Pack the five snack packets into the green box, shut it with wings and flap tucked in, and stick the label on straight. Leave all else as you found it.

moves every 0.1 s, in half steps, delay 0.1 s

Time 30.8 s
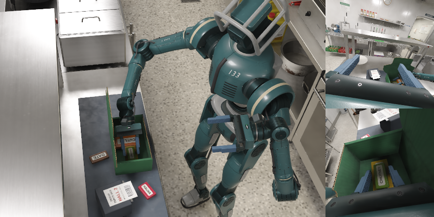C548 R484868515515564425402500480049e493817628 L549765459401516497497504600110e627827451

R507420557497510499500 L459608490498530474500
R506424573493514499500 L460610496496530475500
R507434584488518499509 L462610499495530478488
R505450594487518497500e543450606 L462610501495530478500e495514512
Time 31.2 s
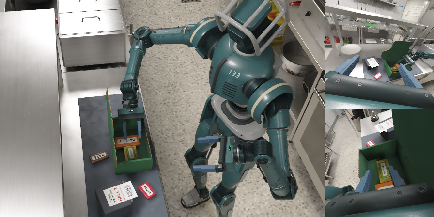C548 R485853526510562423401500487049e494809643 L540788456408534517519503598110e629834457

R499462599488518499523 L462610501494530479476
R488478605493516499500 L462610501493530481500
R479490605497514499519 L462608501494530483487
R467500602506510499500 L460606500493530486500
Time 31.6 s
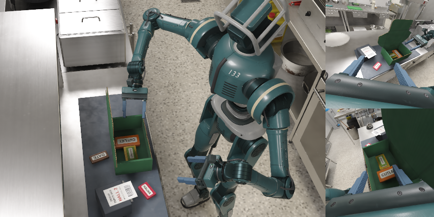C548 R485844548499556417400500501072e504798664 L532812456420548535542502591084e627836459

R453506598511506499518 L458606497495530489500e459508503
R438508590513504498500 L459604494495532491500e451508505
R425504581511506499506 L459604494496532493500e445506503
R414496569504510500500 L459604494496530497500e444502504
